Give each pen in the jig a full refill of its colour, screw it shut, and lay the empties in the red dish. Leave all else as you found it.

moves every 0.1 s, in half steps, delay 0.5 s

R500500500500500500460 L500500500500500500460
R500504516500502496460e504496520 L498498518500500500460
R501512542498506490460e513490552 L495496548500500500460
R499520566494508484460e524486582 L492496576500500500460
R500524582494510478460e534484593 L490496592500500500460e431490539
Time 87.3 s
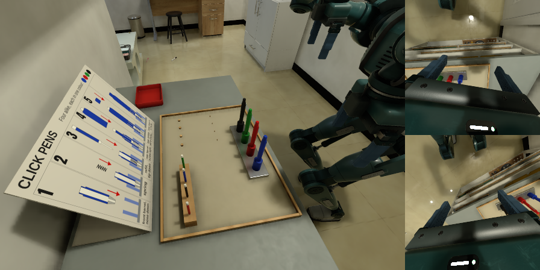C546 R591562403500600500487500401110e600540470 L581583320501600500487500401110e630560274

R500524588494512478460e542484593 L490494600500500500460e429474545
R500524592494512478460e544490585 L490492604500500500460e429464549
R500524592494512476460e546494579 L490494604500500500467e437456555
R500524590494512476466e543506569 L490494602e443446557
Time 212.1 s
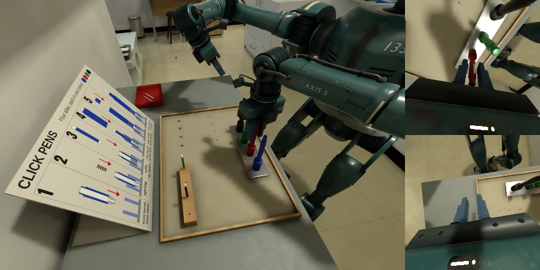C546 R517583412551585513526499403020e525545470 L537602346500600500590500543024e588546291

L500500500500608500495
L500500500500608500504
L500500500500610500500e500502500
L500500500500610500500
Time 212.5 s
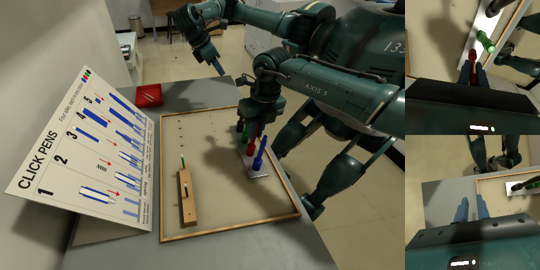C546 R517583412551585513526499403020e525545470 L537602346500600500597500525013e588546291

L500500500498608500500
L500500500498608500500
L500500500500608500500
L502500500500610500500e500500500
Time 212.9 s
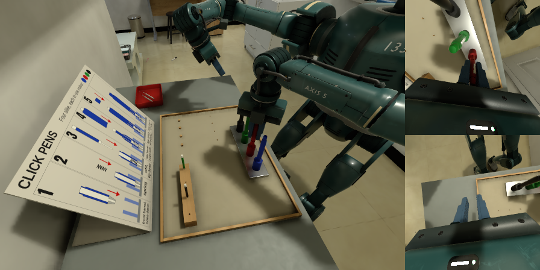C546 R517583412551585513526499403020e525545470 L537602346500600500585500447013e588549290

L502500500498610500500
L500500500498610500500
L500500500498610498500
L500500500498610500500
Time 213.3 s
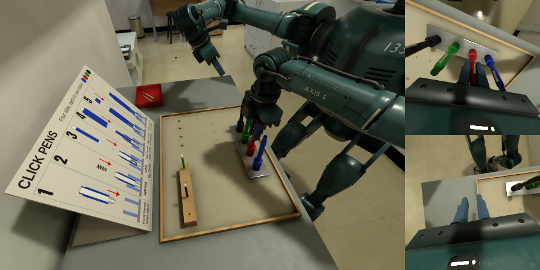C546 R517583412551585513526499403020e525545470 L537602346499600500519500402013e588550290

L502500500498610500500e500498500
L502500498498608500500
L500500498498608500500
L500500498498610498500
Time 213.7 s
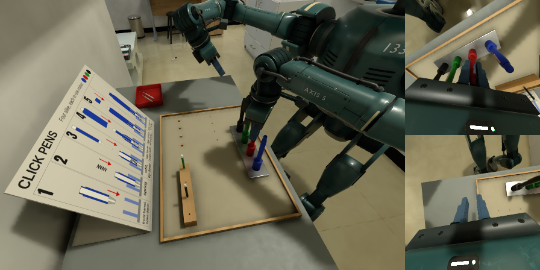C546 R517583412551585513526499403020e525545470 L537602346499600501441500420013e588551290

L500500498498610500500
L500500500498610500500e502498498
L500500500498610500500
L500500500498610500500
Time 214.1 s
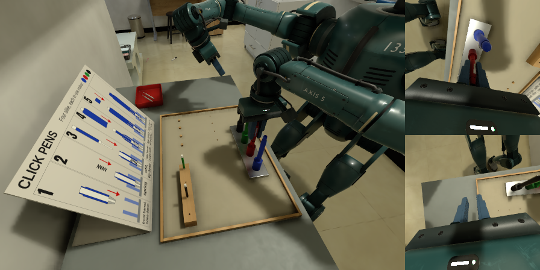C546 R517582412551585513526499403020e525545470 L537602346500600500401500489013e588552290

L500500498500608500500
L500500498500610500500
L500500500498610500500e502498498
L500500500498608500500
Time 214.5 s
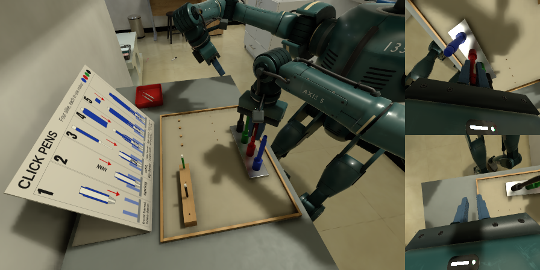C546 R517582412551585513526499403020e525545470 L537602346500600501425500566013e587553290

L500500500498602500500
L500500500500564500500
hold
hold
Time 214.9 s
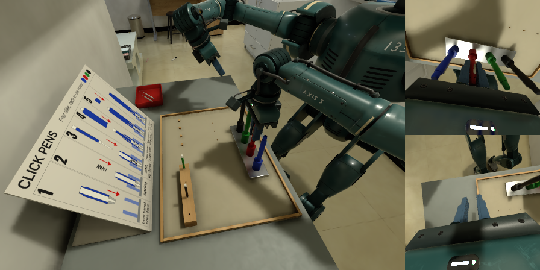C546 R517583412551585513526499403020e525544470 L537602346500600501498499600013e587555290

L500500500500500500500
hold
L500500500500492500515
L500500500500454500511
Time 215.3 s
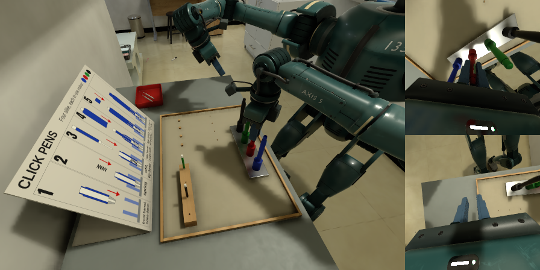C546 R517583412551585513526499403020e525544470 L537602346500600500562500578013e587555290

L500500500500412500500e502494498
L500500500500394500500
L500500500500392500500
L500502500500390500500e502498498
L500500500500390502500
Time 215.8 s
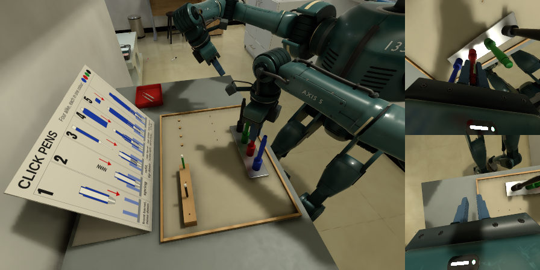C546 R517583412551585513526499403020e525544470 L537602346500600500560500580013e587555290

L500498500500390502500e504492496
L500500500502388500500
R500500500 L500500500502390500500
L500500500502390500500e502494498
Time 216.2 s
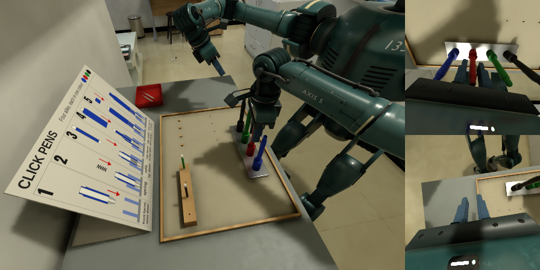C546 R517583412551585513526499403020e525544470 L537602346500600500492500600024e587554290

L500500500500390500500
L500500500500390500500
L500500500502390500500
L500500500502390500500e502494498
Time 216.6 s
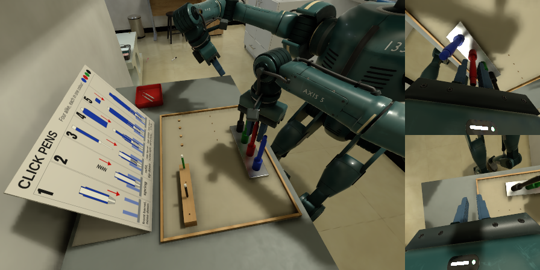C546 R517583412551585513526499403020e525544470 L537602346500600500420500561024e587553290

L500500500500392500500
L500500500500390500500
L500500500502390500500e500490502
L500500500502390500500
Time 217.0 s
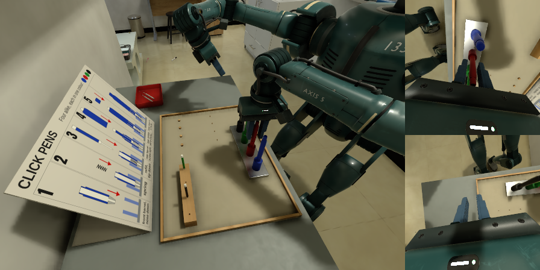C546 R517583412551585513526499403020e525544470 L537602346500600500402500482024e588552290

L500500500502390500500
L500500500502390500500
L500500500500390500500e500490502
L500500500500390500500
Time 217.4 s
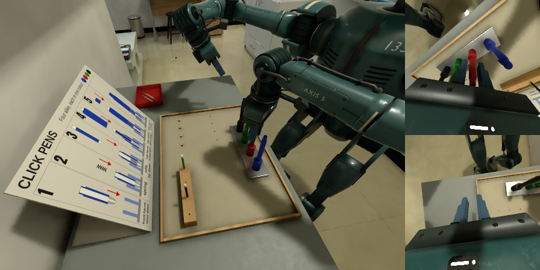C546 R517583412551585513526499403020e525545470 L537602346500600500456500410024e588551290

L500500502502388500500
L500500500502390500500
L500500500500392500500e500488502
L500500500500390500500
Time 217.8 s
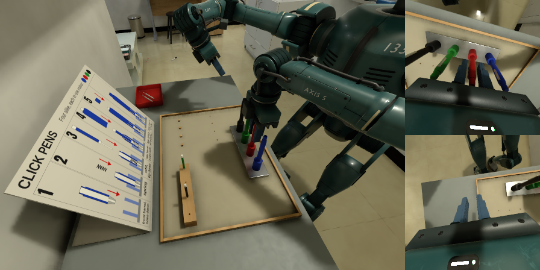C546 R517583412551585513526499403020e525545470 L537602346499600501527501404024e588550290

L500500500500390500500
L500500500502396500500
L500498500500436502500
L500500500500478500500
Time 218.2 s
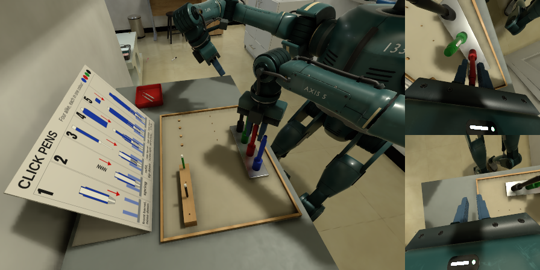C546 R517583412551585513526499403020e525545470 L537602346500600500589500455024e588549290

hold
hold
L500500500500506500485
L500500500500518502500e502496498
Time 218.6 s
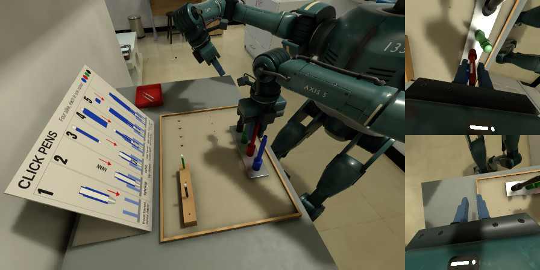C546 R517583412551585513526499403020e525545470 L537602346500600500594500534024e588547290

L500500500500554500500
L500500500500590500500
L500500500498606500500
L500500500498608500500e500502500
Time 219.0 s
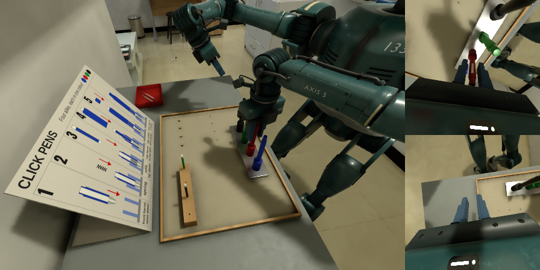C546 R517583412551585513526499403020e525545470 L537602346500600500590500543024e588547291

L500500500500608500495
L500500500500610500504
L500500500498610500500
L500500500498610500500e500502500
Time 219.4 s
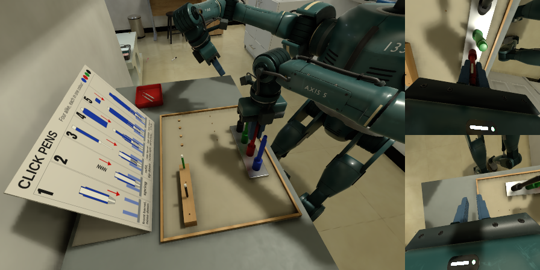C546 R517583412551585513526499403020e525545470 L537602346500600500600500505013e588548290

L500500500500610500500
L500500500500608500500
L500500500498608500500
L500500500498608500500e500500500
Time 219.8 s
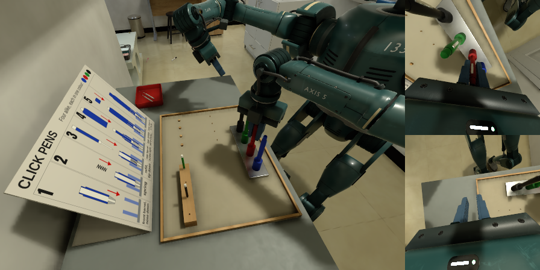C546 R517583412551585513526499403020e525545470 L537602346500600500572501431013e588549290

L500500500500610500500
L500500500500610500500
L500500500498610500500
L500500500498610500500e500500500
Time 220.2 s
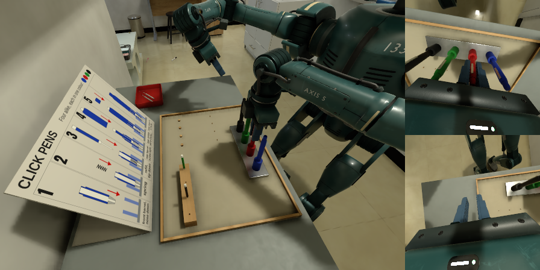C546 R517583412551585513526499403020e525545470 L537602346500600501498501400013e588551290

L500500500498608500500
L500500500500608500500
L500500500500610500500
L500500500498610500500
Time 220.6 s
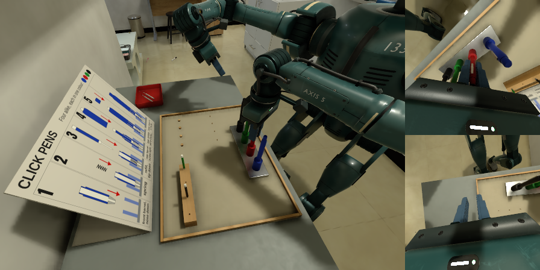C546 R517583412551585513526499403020e525545470 L537602346500600501425500434013e588552290

L500500500498610500500e502498498
L500500500500608500500
L500500500500610500500
L500500500498610500500
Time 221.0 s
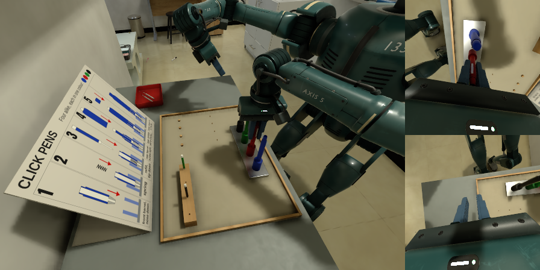C546 R517583412551585513526499403020e525544470 L537602346500600500400500510013e587553290

L500500500498608500500
L500500500500608500500e502498498
L500500500500610500500
L500500500498602500500
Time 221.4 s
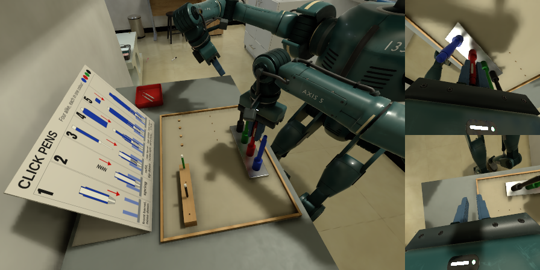C546 R517583412551585513526499403020e525544470 L537603346500600500440500580013e587553290

L500500500500562500500
L500500500500522500500
hold
hold
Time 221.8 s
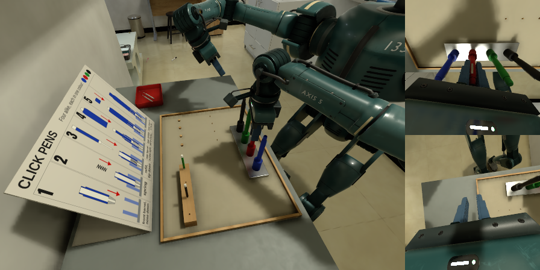C546 R517583412551585513526499403020e525545470 L537603346500600500518500598013e587554290

hold
L500500500500454500514
L500500500500410500511e502496498
L500500500500394500500
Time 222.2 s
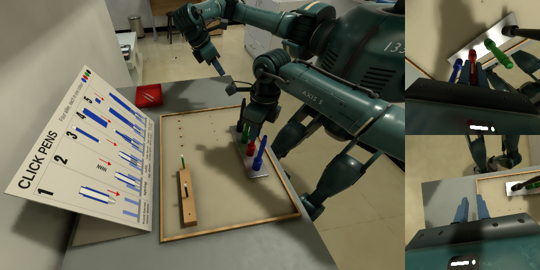C546 R517583412551585513526499403020e525545470 L537603346500600500562500578013e587555290

L500500500500392500500
L500500500502392500500e502494498
L500500500502392500500
L500500500500392500500
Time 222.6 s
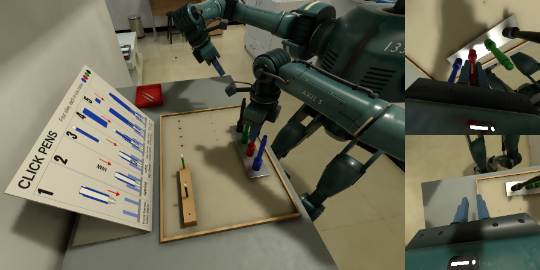C546 R517583412551585513526499403020e525545470 L537603346500600500551500586017e587555290

L500500500500392500500
L500500500500392500500e504494496
L500500500500392500500
L500500500500392500500
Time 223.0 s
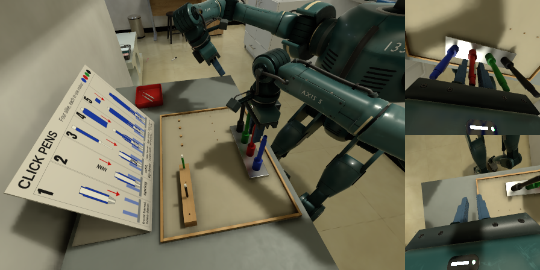C546 R517583412551585513526499403020e525545470 L537603346500600500473500596024e587554290

L500500500500392500500e504494496
L500500500502392500500
L500498500500398500500
L500500500500436500500
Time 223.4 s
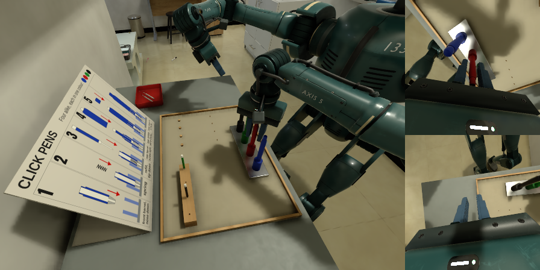C546 R517583412551585513526499403020e525545470 L537603346500600500411500546024e587553290

hold
hold
L500500500500500500500
hold
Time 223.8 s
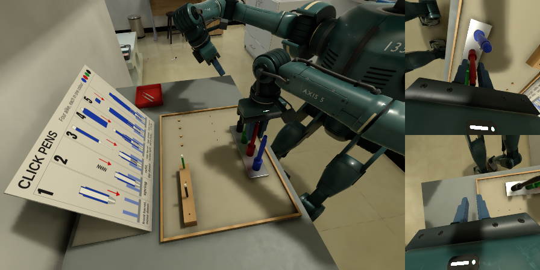C546 R517583412551585513526499403020e525545470 L537603346500600500405500468024e588552290

L500500500500502500485
L500500500500506500500
L500500500500516500500
L500500500500550500500
L500500500500582500500e502498498
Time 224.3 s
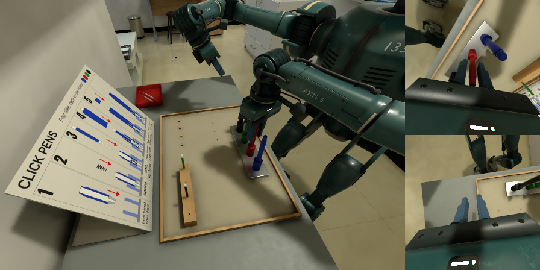C546 R517583412551585513526499403020e525545470 L537603346500600500418500442024e587552290

L500500500500598500495
L500502500498600500500
L500502500498600500500
L500500500500600500500
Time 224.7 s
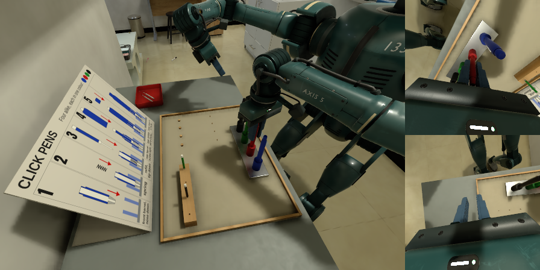C546 R517583412551585513526499403020e525545470 L537603346500600500409500458013e587553290

L500500500500600500500e500500500
L500502500498598500500
L500500500498586500500
L500500498500574500500
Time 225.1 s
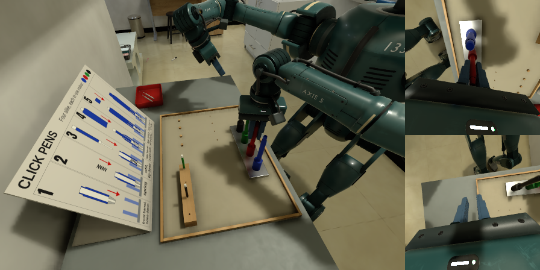C546 R517583412551585513526499403020e525545470 L537603346500600500402500522013e587553290

L500500498500570500500
L500500500500566500500e502496498
L500500500498550500500
L500500500500478500500
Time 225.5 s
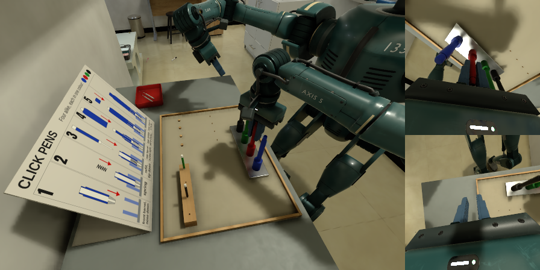C546 R517583412551585513526499403020e525545470 L537603346500600500448500585013e587554290

hold
hold
hold
hold
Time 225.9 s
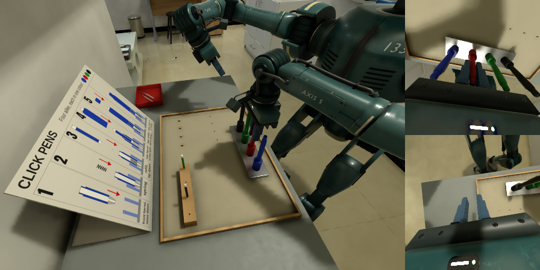C546 R517583412551585513526499403020e525545470 L537603346500600500488500599014e587554290

L500500500500502500514
hold
L500500500500500500500
hold
L500486500500504500500
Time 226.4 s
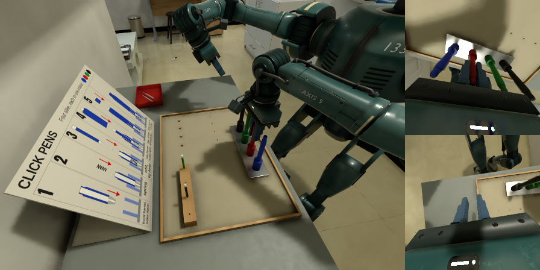C546 R517583412551585513526499403020e525545470 L537603346500600500474500597013e587554290

L500458500500514500500
L500432502500522500500
L500416506500530500500
L498426522500532500500
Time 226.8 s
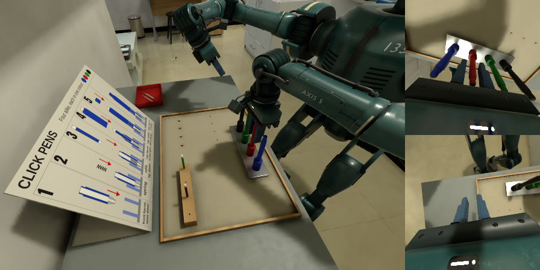C546 R517583412551585513526499403020e525545470 L537603346500600500475500597027e587554290

L493460550500532500500
L491490564500530500500
L491500554500522500500
L495500532500512500500
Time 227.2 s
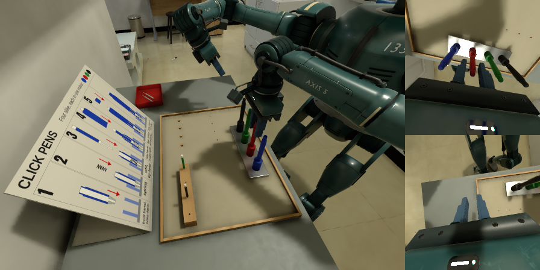C546 R517583412551585513526499403020e525545470 L537594346500600500484500599027e587550291

L498500514
L498500506
L498500502500500500500
hold
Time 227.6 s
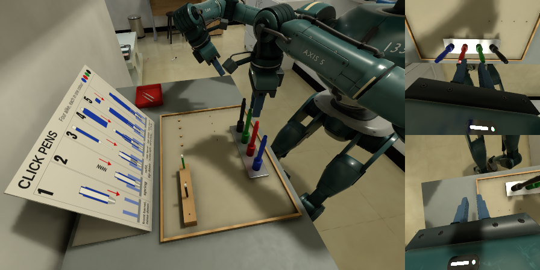C546 R517583412551585513526499403020e525545470 L536584355500600500508500600027e583545299

hold
hold
hold
L500522500500508500500
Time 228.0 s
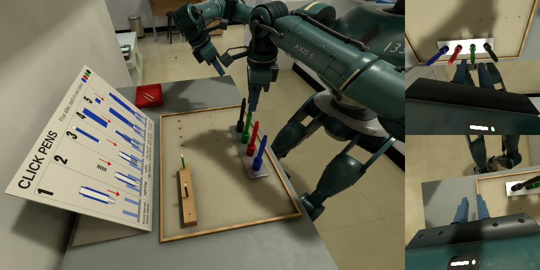C546 R517583412551585513526499403020e525545470 L535584359500600500513500599027e581545303

L500546500500518500500
L500562500500524500500
L500568500500528500500e500532492
L500560500500524502500e500526494
L500546500500524502500e500522496
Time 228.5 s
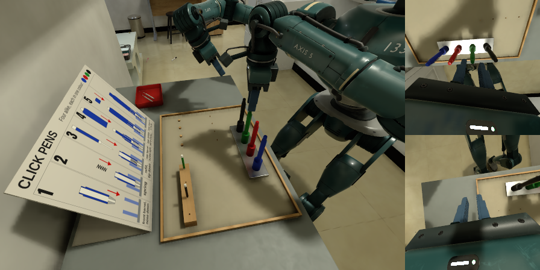C546 R517583412551585513526499403020e525545470 L535585359500600500514500599027e581545303

L500524500500548500500e500514498
L500506500500570500500e498504502
L500500500500550500500
hold
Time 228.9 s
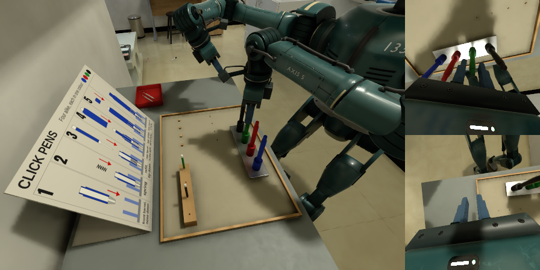C546 R517583412551585513526499403020e525545470 L535598360500600500532500595027e581552301

hold
hold
L500500500500494500481
L500500500500482500500
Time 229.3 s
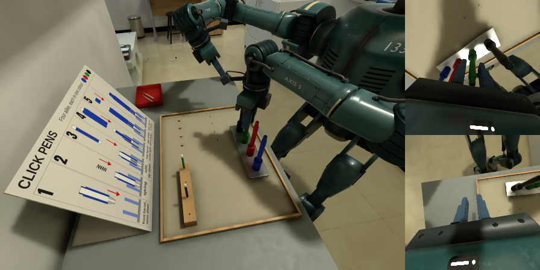C546 R517583412551585513526499403020e525545470 L535603360500600500565500576027e581555301

L500500500500446500500
L500500500500410500500
L500500500500396500500e502494498
L500500500500392500500
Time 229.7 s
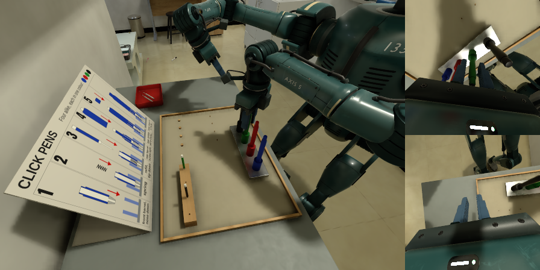C546 R517583412551585513526499403020e525545470 L535603360500600500566500575027e581555301

L500500500500390500495
L500500500500390500500
L500500500500390500500e502494498
L500500500500390500500
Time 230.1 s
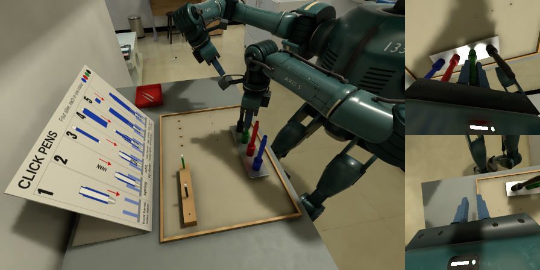C546 R517583412551585513526499403020e525545470 L535603360500600500524500597013e581555301

L500500500500390500500
L500500500500390502500
L500500500500392502500e500494500
L500500500502392500500
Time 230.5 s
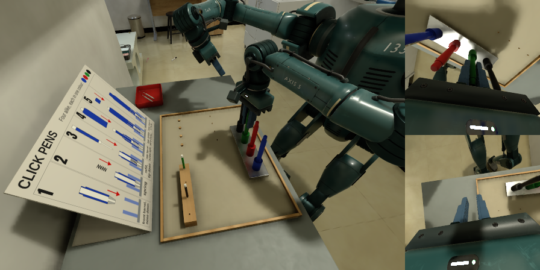C546 R517583412551585513526499403020e525545470 L535603359500600500445500584013e581555301

L500500500502390500500
L500500502500392500500
L498500502500390500500e500490502
L498500500500390502500
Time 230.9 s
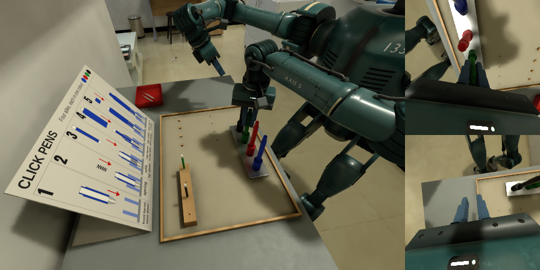C546 R517583412551585513526499403020e525545470 L535603359500600500401500516013e581554301

L498500500502390502500
L498500500502390502500
L498500500500392502500
L498500500500392502500e500494500
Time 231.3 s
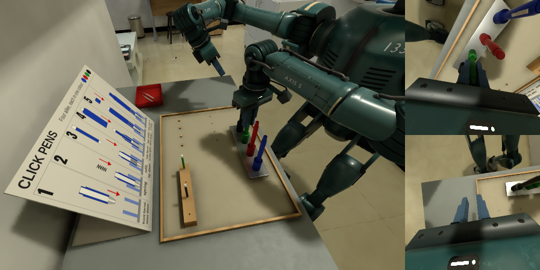C546 R517583412551585513526499403020e525545470 L535603359500600500421500439013e581554301

L498500500500390502500
L498500500500390502500e502492498
L498500500500390502500
L498500500502390502500
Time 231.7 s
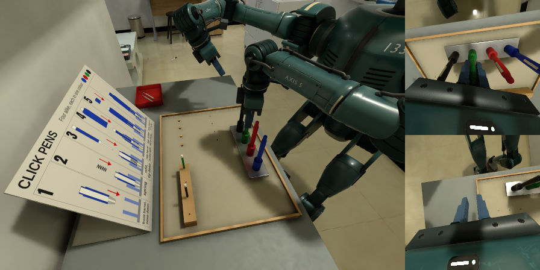C546 R517583412551585513526499403020e525545470 L535603359500600500491500400013e581553301

L498500500502392502500e502492498
L498500500500390500500
L500500500500390500500
L500500500500398502500
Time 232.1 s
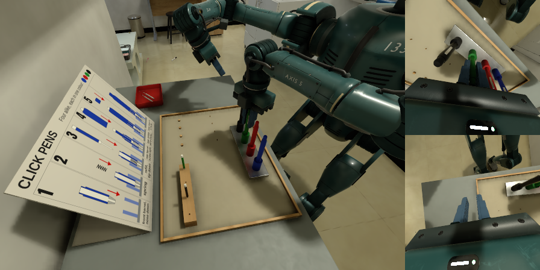C546 R517583412551585513526499403020e525545470 L535602360500600500568500426013e581551301

L500500500500438502500
L500500500500478500500
L500500500500496500500
hold
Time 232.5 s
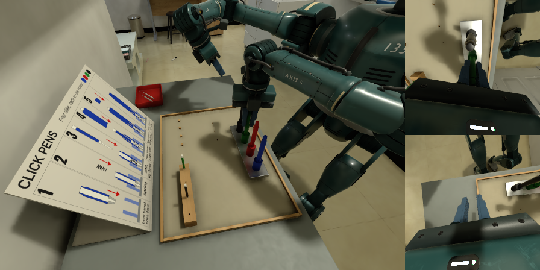C546 R517583412551585513526499403020e525545470 L535602360501600500600499500013e581550301

hold
L500500500500544500515e500498500
L500500500500588500511
L500500498500602500500
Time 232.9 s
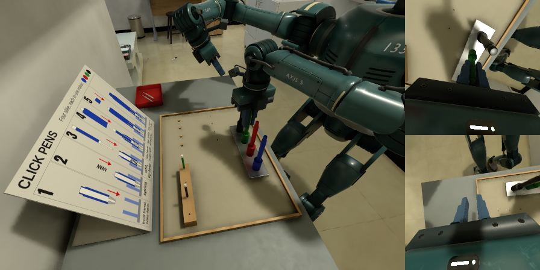C546 R517583412551585513526499403020e525545470 L535602360500600500593500537013e581550301

L500500498500602500500
L500498500498602500500e502498498
L500500500498604500500
L500500500500604500500
